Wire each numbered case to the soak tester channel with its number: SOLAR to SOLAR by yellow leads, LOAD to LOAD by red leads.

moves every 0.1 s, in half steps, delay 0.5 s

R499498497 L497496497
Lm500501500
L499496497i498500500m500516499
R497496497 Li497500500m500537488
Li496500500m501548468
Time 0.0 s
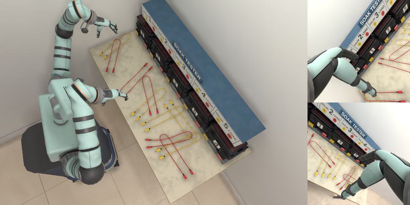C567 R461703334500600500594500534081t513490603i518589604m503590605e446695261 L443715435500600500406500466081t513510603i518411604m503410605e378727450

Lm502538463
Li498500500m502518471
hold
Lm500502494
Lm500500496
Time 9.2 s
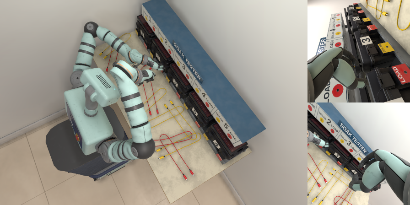C567 R495702357500600500588500548012t515522591i514557592m505537562e493695283 L519777426569559542437522574013t514478591i514443591m505463563e413737461

L418568458557590505500e522504499
L423562471570600493500e535494494
L431554488577608488500e544486489
L443546506579612484500e548482486
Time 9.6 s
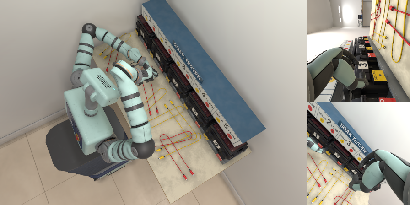C567 R495702357500600500588500548012t515522591i514557592m505537562e493695283 L510788415574567498472534590013t514478591i514443591m505463563e408743464

L457534525576610485500e549480482
L469522541574602491500e546474479
L479510554571592498500e544476478
L488500562566580503500e540480478
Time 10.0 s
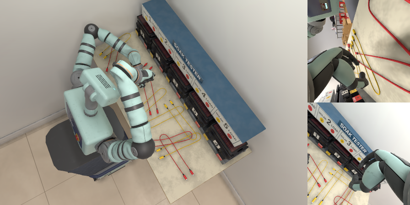C567 R495702357500600500588500548012t515522591i514557592m505537562e493695283 L492804406566573480540489591013t514478591i514443591m505463563e411743463

L497490566563568505500e536476476
L503482564560556507500e531478479
L506476561557544505500e526482481
L510472559552534505500e522486484
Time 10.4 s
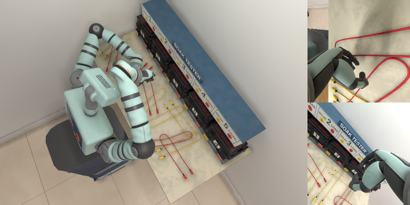C567 R495703357500600500588500548012t515522591i514557592m505537562e493695283 L482813413553581474585450516013t514478591i514443591m505463563e420739460

L510468552549526504500e521484483
L509468545543520501500e514486487
L507470538537514501500e514492488
L508472532530510500500e510492491
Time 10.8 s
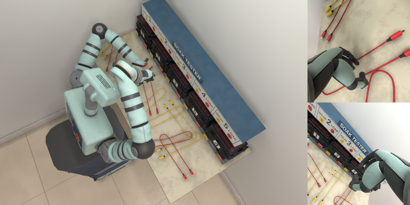C567 R495703357500600500588500548012t515522591i514557592m505537562e493695283 L481812428539592491579462452013t514478591i514443591m505463563e426734456

L507476525524508500500e510494491
L504480517520506498500e509498493
L502484510516504498500e509500495
L501488507509502500500
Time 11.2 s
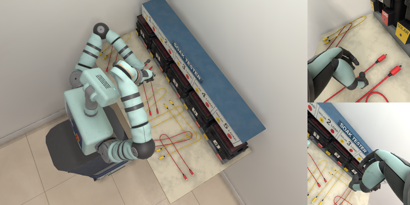C567 R495702357500600500588500548012t515522591i514557592m505537562e493695283 L482806440536592515568485428013t514478591i514443591m505463563e429730453

hold
hold
hold
hold
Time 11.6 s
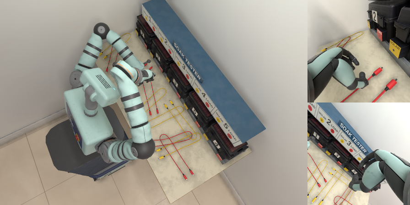C567 R495703357500600500588500548012t515522591i514557592m505537562e493695283 L484802446537588528563498423013t514478591i514443591m505463563e430729451

hold
L500498500
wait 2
L515528515500498500500
L533558530500494500500
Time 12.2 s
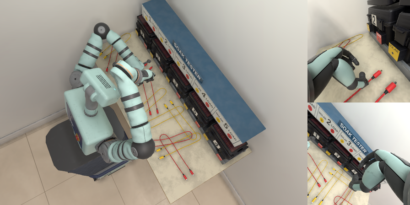C567 R495702357500600500588500548012t515522591i514557592m505537562e493695283 L484801447538588530563500422013t514478591i514443591m505463563e430728451

L535564530
L528554525
L515538515
L507524505
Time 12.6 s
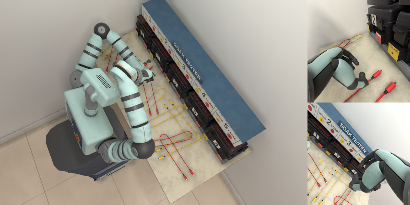C567 R495702357500600500588500548012t515522591i514557592m505537562e493695283 L485802447538587530563500423013t514478591i514443591m505463563e431728451

L502512501
L500506500
hold
hold
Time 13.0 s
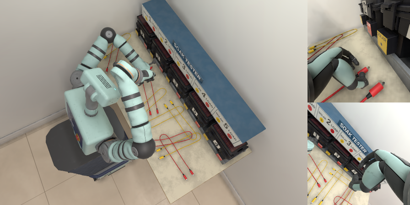C567 R495703357500600500588500548012t515522591i514557592m505537562e493695283 L492815454536588531565500424013t514478591i514443591m505463563e437737452

hold
R500498500
R500498504504498502500
R502500510507496505500
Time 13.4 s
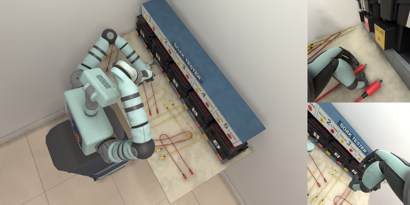C567 R495702357500600500588500548012t515522591i514557592m505537562e492695283 L492818454537588531565500424013t514478591i514443591m505463562e439740452

R506502516512496507500e515508500
R509502524517494507500e517510496
R511502529520492509500e522514499 Lm499501501
R515500535525490508500e527520499
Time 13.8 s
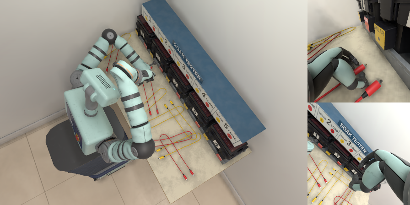C567 R495702357500600500587500549012t515522591i514557592m505537562e493695283 L492818454537588531565500424013t514478591i514443591m505463562e439740452

R521496542530488506500e531524498
R526490546535484504500e534528497
R530482548540482502500e535530494
R534476547545480498500e536534492 Lm500499500
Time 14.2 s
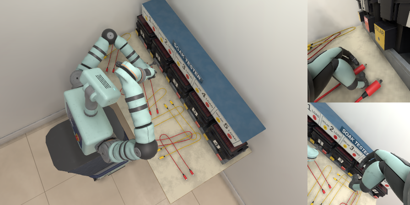C567 R497703362494599510585500552012t515522591i514557592m505537562e495697283 L492818454537588531565500424013t514478591i514443591m505463562e439740452

R537466546549480493500e537536490
R545458541554480486500e536540487
R549450532558480477500e536542483
R557448520560482472500e536546478
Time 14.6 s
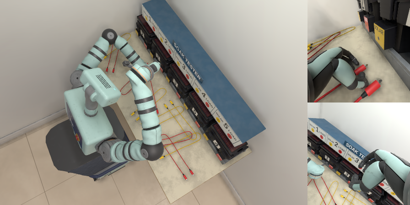C567 R502702373487594532580491560012t515522591i514557592m505537562e501701282 L493819454537588531565500424012t514478591i514443591m504464563e439740452

R562450507561488465500e533548475
R568464490558494457500e529550469
R565486476550496454500e522548459
R554516467537494455500e515544454
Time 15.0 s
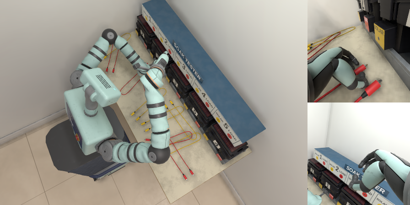C567 R511694384487577562568462563013t515522591i514557592m505537562e508708280 L493819454537588531565500424013t514478591i514443591m504463563e439740452

R538550462523488458500e510542452
R521580461508482462500e503538453
R504608460493476466500e496534453
R490632458480470472500e494532454
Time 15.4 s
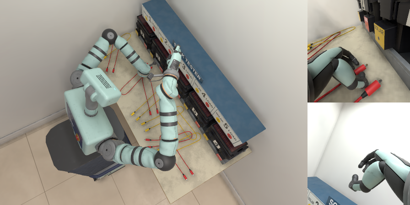C567 R526685385499547588546422542013t515522591i514557592m505537562e515718273 L493818454537588531565500424013t514478591i514443591m504463563e439741452

R478650451468466478500e489528454
R471664442458464486500e486524457
R467672429451464492500e484524461
R464672417444466498500e484524462
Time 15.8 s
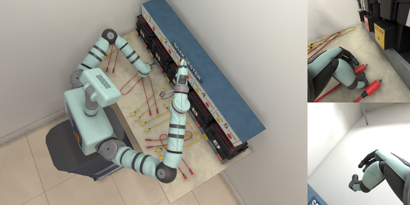C567 R534698377501534594515407534013t515522591i514557592m505537562e516727262 L493818454537588531565500424013t514478591i514443591m504463563e439740452

R462664407442468503500
R460652400440472507500
R462636396440476509500
R463618395441480511500
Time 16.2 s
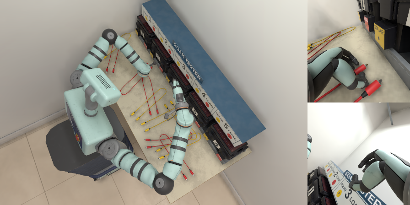C567 R529733365486557581490418556013t515522591i514557592m505537562e514734251 L493818454537588531565500424013t514478591i514443591m504463563e439740452

R465602400443486510500
R466584407448488510500
R469566415454490511500
R475550428461494509500
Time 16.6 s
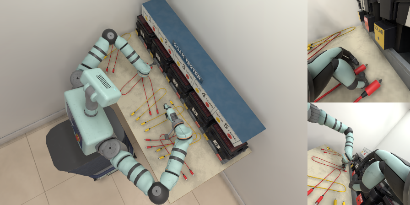C567 R520770343469583546476447581013t515522591i514557592m505537562e508739241 L493818454537588531565500424013t514478591i514443591m504463563e439740452

R479536443469496506500
R483524458476496505500
R489514471483496504500
R493506486
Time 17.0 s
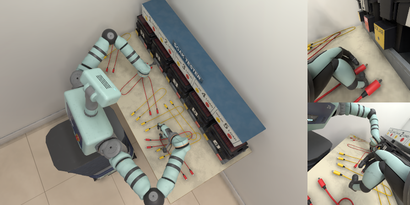C567 R512792320459591507470480593013t515522591i514557592m505537562e504741235 L493818454537588531565500424013t514478591i514443591m504463563e439740452

hold
hold
hold
hold
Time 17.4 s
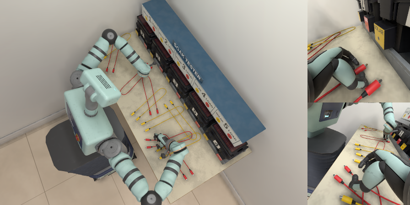C567 R508800307454588486468498595013t515522591i514557592m505537562e501743233 L493818454537588531565500424013t514478591i514443591m504463563e439740452

hold
R497496503
hold
R498496504
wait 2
